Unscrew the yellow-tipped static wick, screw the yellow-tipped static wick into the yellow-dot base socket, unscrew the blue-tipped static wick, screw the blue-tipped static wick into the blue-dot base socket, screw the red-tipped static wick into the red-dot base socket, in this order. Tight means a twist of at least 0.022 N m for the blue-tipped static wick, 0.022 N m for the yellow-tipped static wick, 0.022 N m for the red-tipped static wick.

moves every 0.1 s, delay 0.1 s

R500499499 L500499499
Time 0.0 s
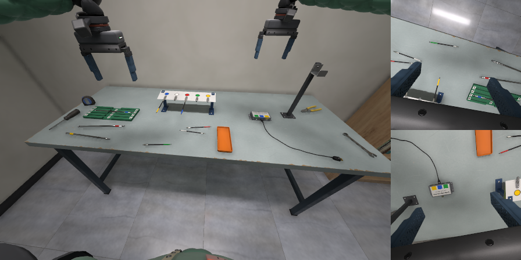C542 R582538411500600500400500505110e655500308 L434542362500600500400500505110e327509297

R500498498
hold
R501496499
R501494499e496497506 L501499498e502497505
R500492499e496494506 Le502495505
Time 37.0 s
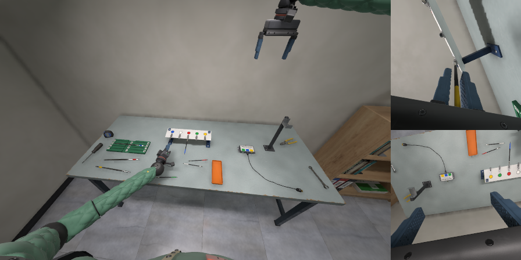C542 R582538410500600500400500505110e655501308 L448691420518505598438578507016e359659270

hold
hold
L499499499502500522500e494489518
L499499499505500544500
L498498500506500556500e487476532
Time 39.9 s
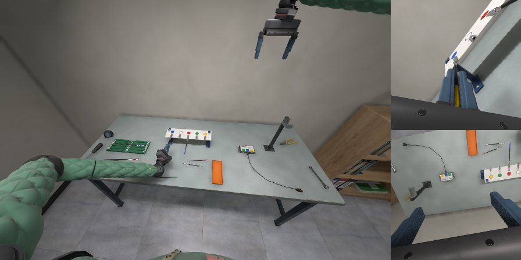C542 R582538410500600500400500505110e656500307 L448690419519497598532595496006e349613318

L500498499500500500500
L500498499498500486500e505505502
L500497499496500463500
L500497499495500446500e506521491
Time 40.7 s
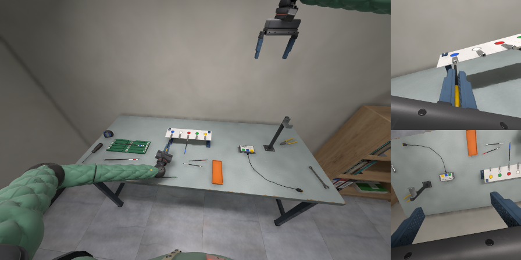C542 R582538410500600500400500505110e656500307 L448690419513492599596527489005e350623311

L498498499494500438500
L498498499494499439500e507519489
L498498499494499438500
L498499499494500439500e506516489
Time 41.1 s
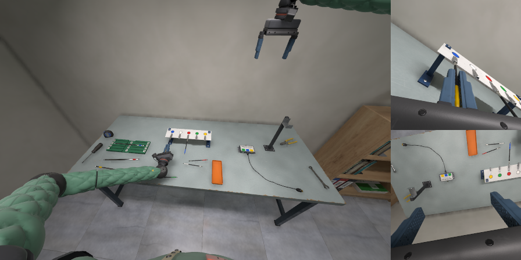C542 R582538410500600500400500505110e655500307 L447690419506493600581442491005e351631304

L498499499494499438500
L498499499494499439500e505516487
L498500499494499439500
L499500499494499439500e504515486
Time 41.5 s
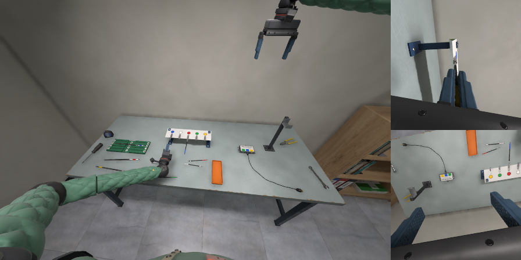C542 R582538410500600500400500505110e655501307 L447690419503499600517401498005e351635299

L499500499494499439500
L499500499493499438500e504515485
L499500499493499439500
L500500499493499440500e505516483
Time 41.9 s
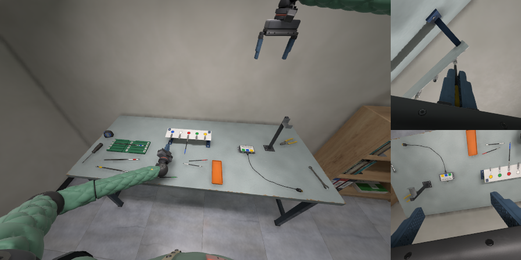C542 R582538410500600500400500505110e655501308 L447691420505506600435424507005e351641292

L500500499494499440500
L500499499493500440500e509518481
L500499499493500441500e511519480
L501499499494499441500e514522479
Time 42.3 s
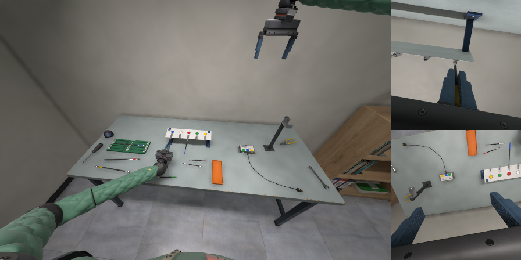C542 R582538410500600500400500505110e655501308 L447691420513509599401512512005e353650280

L501499499494499444500
L500498499494500450511e518523480
L500499499497500471500
L500499499
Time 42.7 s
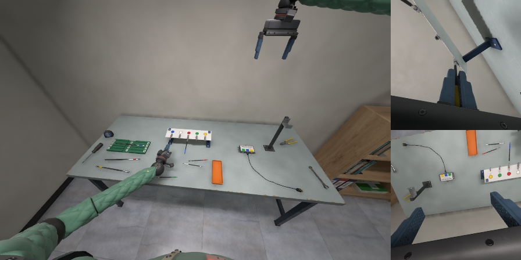C542 R582538410500600500400500505110e655501308 L448691420518506598436577507005e359658271

hold
hold
hold
hold
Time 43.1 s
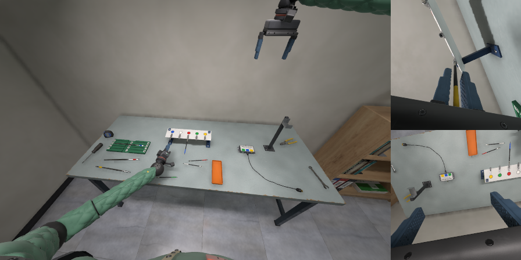C542 R582538410500600500400500505110e655501307 L448691419518505598438578507016e359658271

L500498499502500522500e495490517
L499499499504500545500
L498499500506500556500e488477532
L498501499506500558500
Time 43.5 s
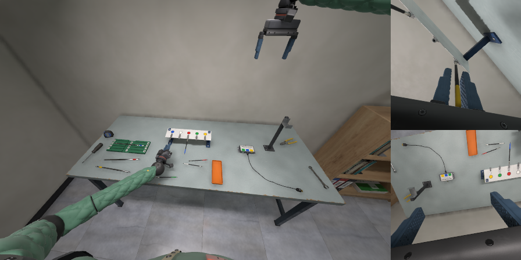C542 R582538410500600500400500505110e655501308 L448691420514508599408539510016e354652278

L498499500506500560500e494479531
L499499499506500562500
L498497499506500562500e500483528
L498498498506500562500
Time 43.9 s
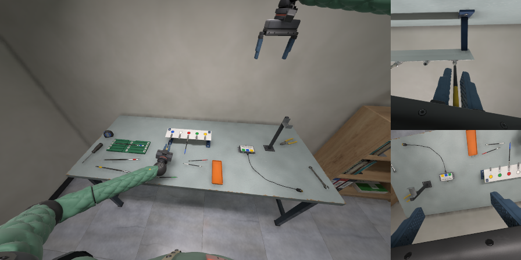C542 R582538410500600500400500505110e655501307 L447691419507508599412454510016e351643288

L499497499506500561500e503487526
L500498499506500561500
L499497500507500561500e505488524
L500497499507500561500
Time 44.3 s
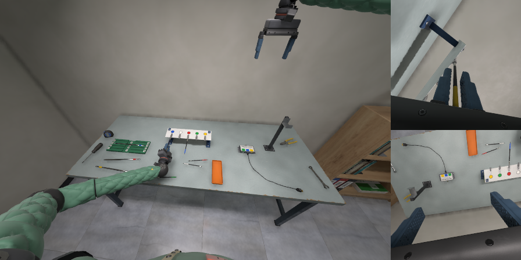C542 R582538410500600500400500505110e655501307 L447690419503502600479402502016e351638296

L500497499506500562500e505487522
L501498499506500562500
L500497500507500562500e504486521
L501498499507500561500
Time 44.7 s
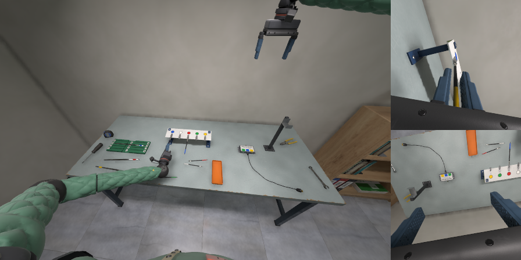C542 R582538410500600500400500505110e656501307 L447690419504494600563423493016e351632304

L501497499507500562500e502485519
L501498498506500562500
L500498499506500561500e501483518
L501498499506500562500
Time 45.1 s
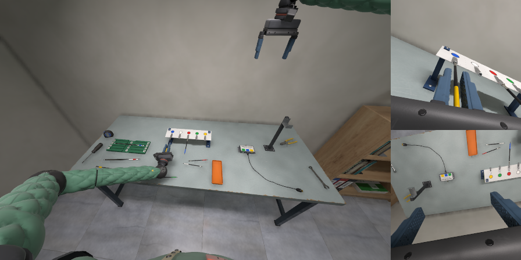C542 R582538410500600500400500505110e656500307 L447690419511491599599500489016e350625310

L501498500507500561500e503481519
L501499499506500560500
L501499499506500559500e503481518
L501500499506500559500
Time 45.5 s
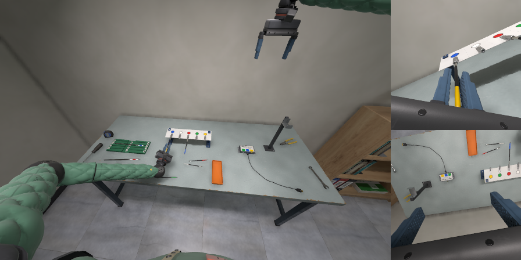C542 R582538410500600500400500505110e656501307 L448690419517494598565576493016e350617315

L501499499505500547484
L501499499502500524500
hold
hold
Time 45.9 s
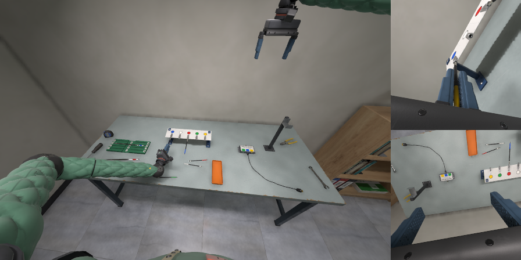C542 R582538410500600500400500505110e656501307 L448690419519498598527596497005e350613318

L500498499
hold
L500498499499500487500e505504503
L500498499497500465500
L499497499495500448500
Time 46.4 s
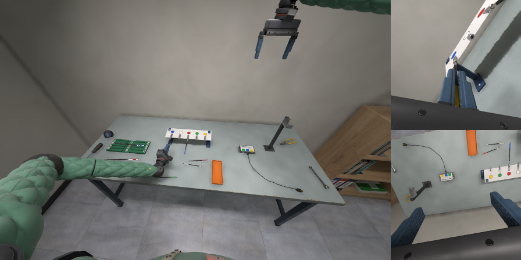C542 R582538410500600500400500505110e656501307 L448690419518496598547588495005e350614317

L499497499494500441500e505521489
L499497499494500439500
L499497499494500438500e507521490
L498498499494500439500
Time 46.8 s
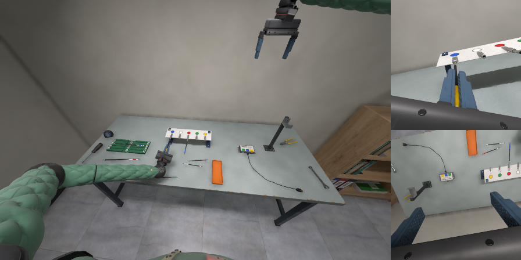C542 R582538410500600500400500505110e656501307 L448690419513492599597520489005e350623311

L498498499494500440500e507519489
L498498499494500438500
L498498499494500439500e506518489
L498499499494499439500
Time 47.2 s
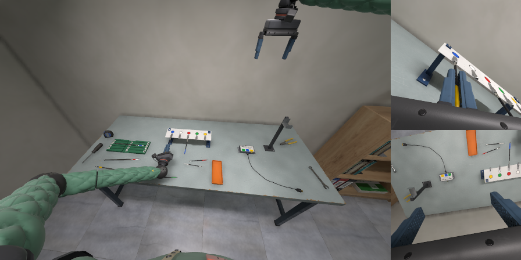C542 R582538410500600500400500505110e656501307 L447690419506493600578438491005e351630305

L498499499494499440500e505516489
L498499499494499439500
L498499499494499440500e504515487
L499500499494499439500
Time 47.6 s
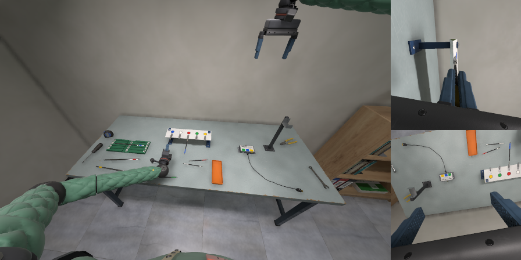C542 R582538410500600500400500505110e655501307 L447690419503500600503400500005e351636298

L499500499494499439500e504515485
L499500499494499439500
L500500499493499439500e504514484
L500500499493499438500
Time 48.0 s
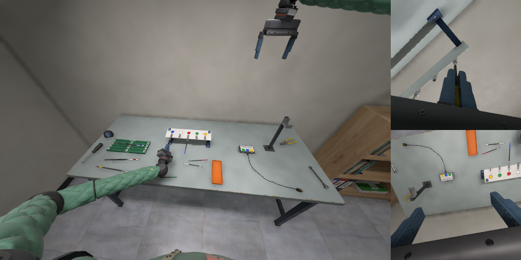C542 R582538410500600500400500505110e655501308 L447691420506506600425435509005e351642291

L500499499493500439500e506517482
L500499499493500440500e508518481
L500499499493499440500e510519481
L501499499494499442500
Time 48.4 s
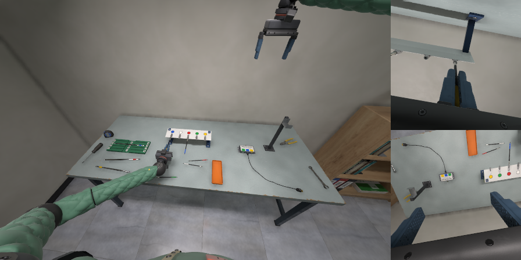C542 R582538410500600500400500505110e655501308 L447691419512509599401505511005e352647284

L501498499494500443500e516524478
L501498499494500448511
L500498499496500469500
hold
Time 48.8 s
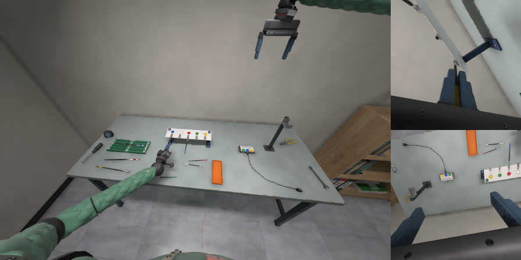C542 R582538410500600500400500505110e655501308 L448691419517506598432573508009e357655273

hold
hold
hold
hold
L499499499503500523500e496490517
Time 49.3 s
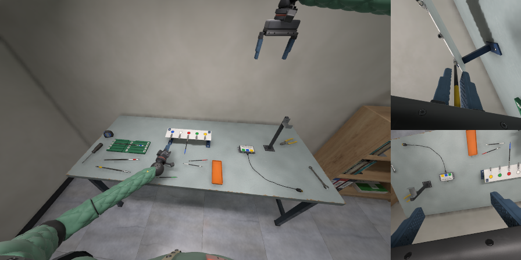C542 R582538410500600500400500505110e655501307 L448691419518506598434575507016e358657271

L499500499505500546500
L498499500507500558500e489477533
L499500499506500559500
L497498500506500562500e495480531
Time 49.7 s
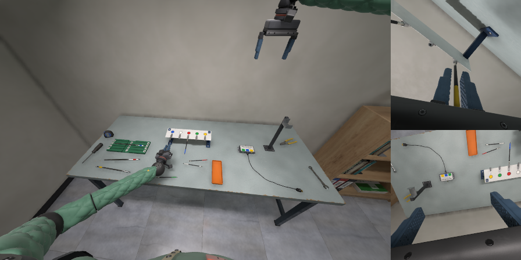C542 R582538410500600500400500505110e655501308 L448691419514508599406533511016e354651279

L499498499506500560500
L498497499507500560500e501484527
L499498498506500562500
L499497500506500562500e504487526
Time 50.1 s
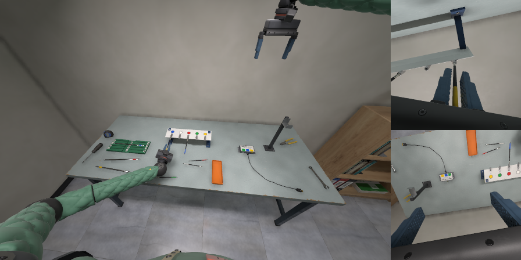C542 R582538410500600500400500505110e656501307 L447691419506506600421439509016e351641291

L500498499506500561500
L500497500507500560500e505489523
L500497499506500561500
L500497499506500561500e505487522
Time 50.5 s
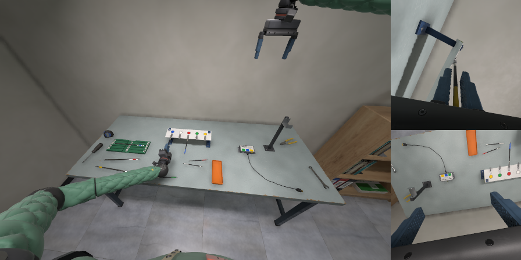C542 R582538410500600500400500505110e655501307 L447691419503500600497400500016e351636299

L500497499506500560500
L500497499507500561500e504487521
L501498499507500560500
L501497499507500561500e503485520
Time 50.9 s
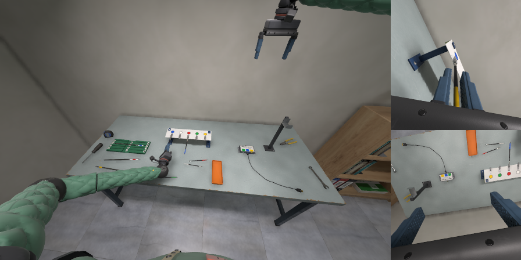C542 R582538410500600500400500505110e656501307 L447690419505493600574433492016e351630306

L501498499506500560500
L501498499506500561500e502483518
L501499499506500561500
L501498499506500561500e502482518
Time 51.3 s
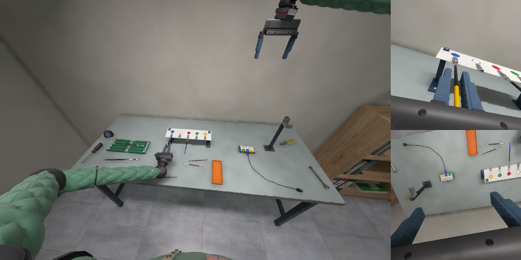C542 R582538410500600500400500505110e656501307 L447690419512491599598514489016e350622311

L501499499506500561500
L501499499506501560500e504481519
L501500499506501557484
L501499499504500538500
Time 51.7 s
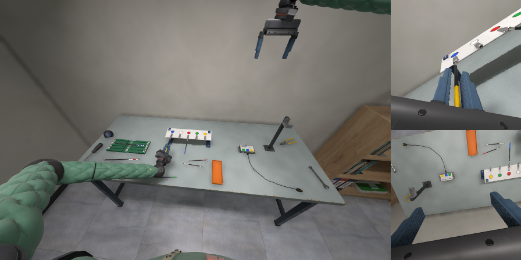C542 R582538410500600500400500505110e656500307 L448690419518495598553584494016e350614317

L501499499502500518500
hold
hold
hold
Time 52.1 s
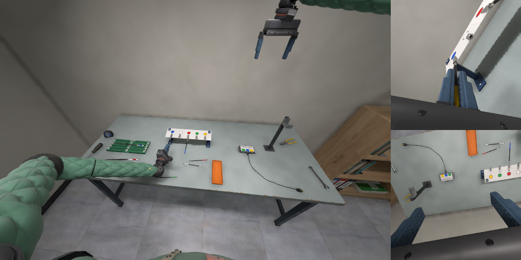C542 R582538410500600500400500505110e656501307 L448690419519497598530595497005e349613318

L500498499500500498500
L499498499498500481500e505507500
L499498499496500459500
L499497499494500445500e506521491
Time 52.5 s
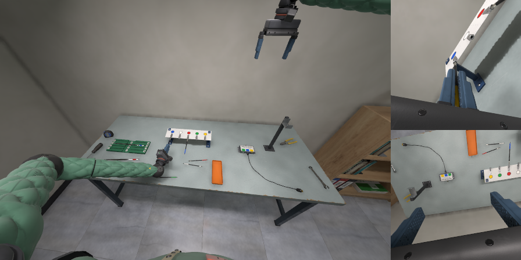C542 R582538410500600500400500505110e656501307 L448690419519496598547588495005e350615316

L499497499494500441500
L498498499494500439500e507522490
L498498499494500439500
L498498499493500439500e507520489
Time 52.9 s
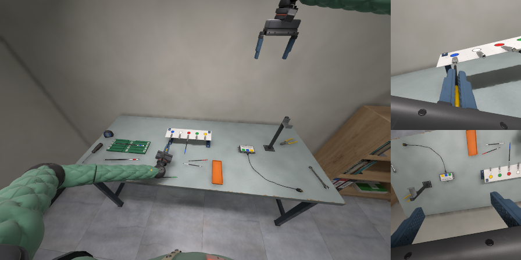C542 R582538410500600500400500505110e656501307 L448690419513491599597524489005e350623311

L498498499494500439500
L498499499494500440500e506518490
L498499499494500440500
L498499499494500440500e505517489
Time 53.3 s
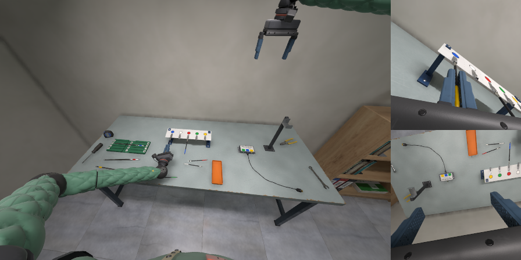C542 R582538410500600500400500505110e656501307 L447690419507492599585449490005e351629306

L498499499494500440500
L499500499494500440500e505515487
L499500499494500439500
L499500499494500439500e504514486
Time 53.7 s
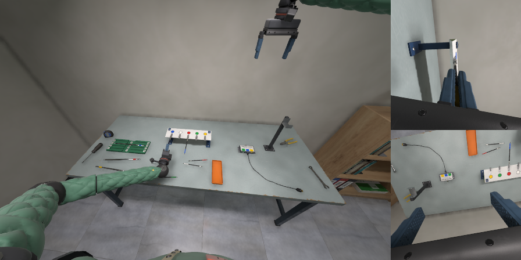C542 R582538410500600500400500505110e655501307 L447691419503499600505400499005e351637298

L500500499494499440500
L500499499493500440500e503514485
L500499499494500440500
L500499499494499439500e505516483
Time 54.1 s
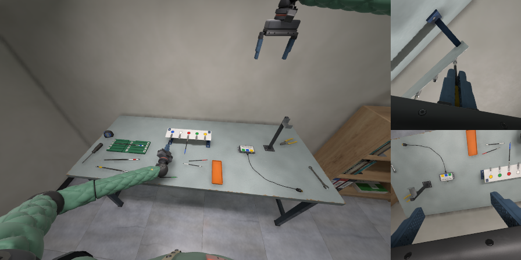C542 R582538410500600500400500505110e655501308 L447691419506507600427432509005e351642290

L500499499494500439500
L501499499494500440500e508518481
L501498499494499441500
L501498499494500443500e513522480
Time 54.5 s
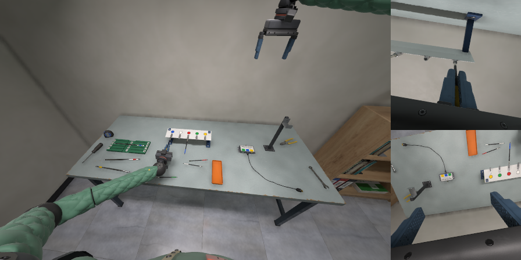C542 R582538410500600500400500505110e655501308 L447691419511508599401502511005e352647283

L501498499494500442500
L500498499495500454511e516520483
L500498499497500476500
hold
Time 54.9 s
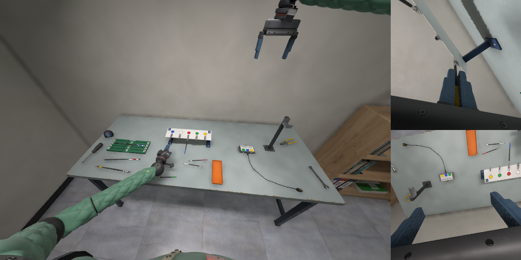C542 R582538410500600500400500505110e655501308 L448691419518506598433574508005e357656273

hold
hold
hold
L501500498495506513504
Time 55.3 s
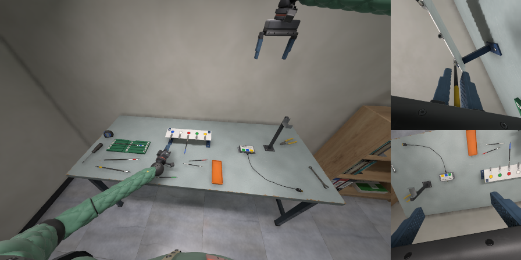C542 R582538410500600500400500505110e655501307 L448691419518506598434575507016e357656272

L502503498490512525500e471459536
L500502499487513528500
L501504498485511524500e476451544
L501504497485509521500e483453543
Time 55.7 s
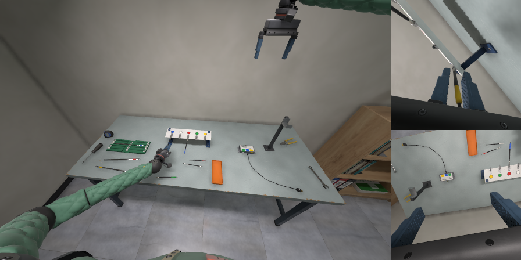C542 R582538410500600500400500505110e655501308 L448692419526525593416553509020e345638286

L500503497485509520500
L499503496484507520500
L499503496483506519500
L499503495482506519500
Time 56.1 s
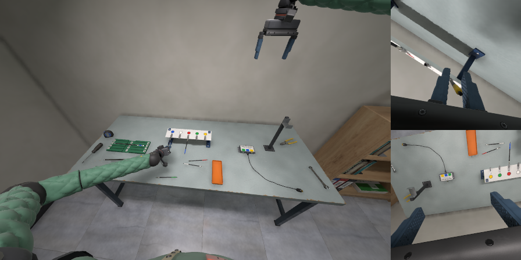C542 R582538410500600500400500505110e656501307 L449694418524551582405530510020e341620301

L497503496480505521500
L497503495477503523500e518463550
L496503494474501526500e528468554
L494503493470498529500e539475556
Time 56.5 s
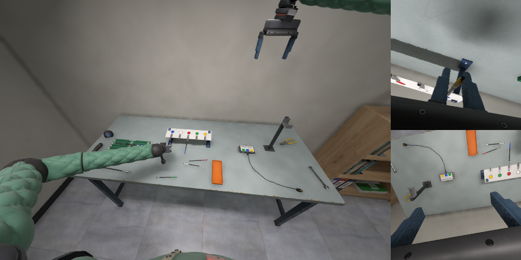C542 R582538410500600500400500505110e656501307 L447696416509578563401503510020e346605319

L494502492468495531500e551484557
L494498493468491534500e562490558
L493496495471489535500e570497554
L494494499480489536500e572502547
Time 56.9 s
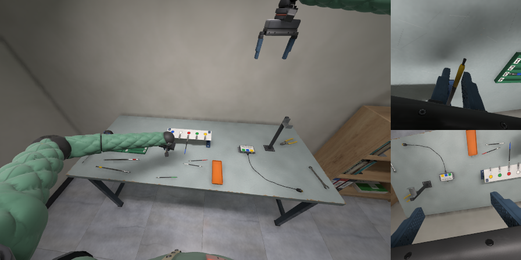C542 R582538410500600500400500505110e656500307 L443698414467591525407463509020e366600339

L495492504489491534500e569504539
L497494511497495525500e555505527
L499494516500498514494e538502517
L499497511
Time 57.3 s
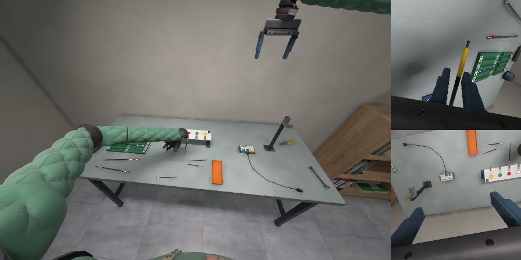C542 R582538409500600500400500505110e655500306 L441696416433574508426433508020e381600348

R496498498
hold
R498498499 L500499499500500500486
hold
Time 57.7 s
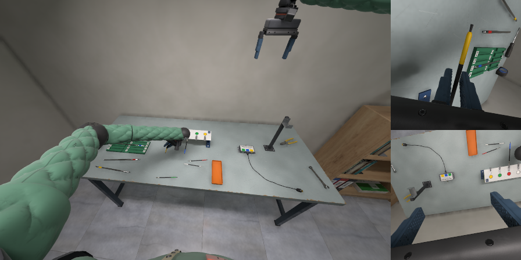C542 R581538409500600500400500505110e655500306 L441696419430571508430429508006e386600350

hold
R499499498 L500498499
L500499499500500498500
R498498498 L501500499500500492500
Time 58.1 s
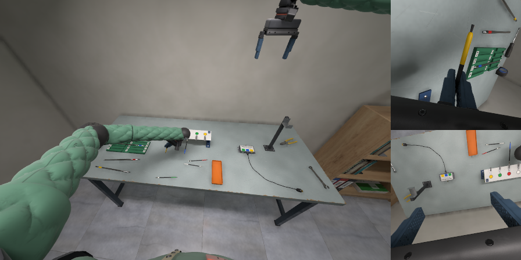C542 R582538409500600500400500505110e655501306 L441696419430571507430429508005e385600350

L502501499499500486500
L503501499498500481500
R498498499 L504501499498500479500
L505501499498500477500
